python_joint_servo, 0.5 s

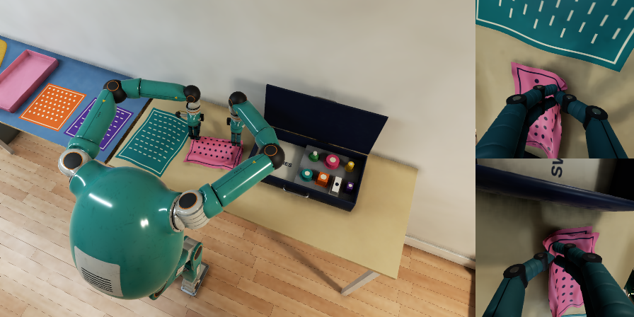R joints 108 64 -77 91 -77 95 41, 513 -209 60, -22 -3 -98, -96 -17 22, 0, tips 0 -8 146, 12 4 147, -12 5 147. L joints 122 36 -88 82 -67 83 79, 480 -21 59, -22 -4 -97, 96 17 -22, 0, tips 0 8 145, 12 -4 145, -12 -4 147. Torso joints 384. Base. Camera -221 -570 1329, 45 22 -87, 38 -93 -4
right.servo_j([1.889, 1.110, -1.345, 1.584, -1.338, 1.658, 0.718])
right.gripper.move(0.000)
right.move_thumb(0.000, -0.008, 0.146)
right.move_index(0.012, 0.004, 0.147)
right.move_middle(-0.012, 0.005, 0.147)
left.servo_j([2.125, 0.625, -1.533, 1.426, -1.164, 1.445, 1.373])
left.gripper.move(0.000)
left.move_thumb(0.000, 0.008, 0.145)
left.move_index(0.012, -0.004, 0.145)
left.move_middle(-0.012, -0.004, 0.147)
torso.move(0.384)
base.move(0.000, 0.000, 0.000)

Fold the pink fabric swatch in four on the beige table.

right.servo_j([1.867, 0.975, -1.376, 1.350, -1.364, 1.677, 0.608])
right.move_thumb(0.000, -0.007, 0.142)
right.move_index(0.012, 0.008, 0.144)
right.move_middle(-0.012, 0.008, 0.145)
left.servo_j([2.058, 0.557, -1.541, 1.214, -1.158, 1.476, 1.215])
left.move_thumb(0.000, 0.008, 0.142)
left.move_index(0.012, -0.009, 0.144)
left.move_middle(-0.012, -0.008, 0.144)
